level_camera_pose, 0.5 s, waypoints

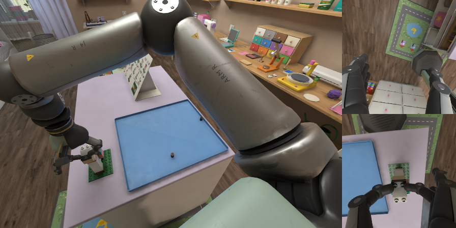R -289 434 246, -1 100 0, -92 -1 -38, 19, tips 0 -19 129, 23 78 145, 0 17 131, -23 78 145. L -665 343 -59, 0 100 0, 85 0 52, 126, tips 0 76 145, 23 -74 147, 0 -74 147, -23 -74 147. Base. Head -32 43. Camera 594, 0 69 72, 100 0 0
R428609311499600500408499462019t500500500i500500500m500500500r500500500 L334586235500600500585500552126t500500500i500500500m500500500r500500500 B500500500 E500500

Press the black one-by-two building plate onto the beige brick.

R427609312499600500407499462004t500506497m500490496
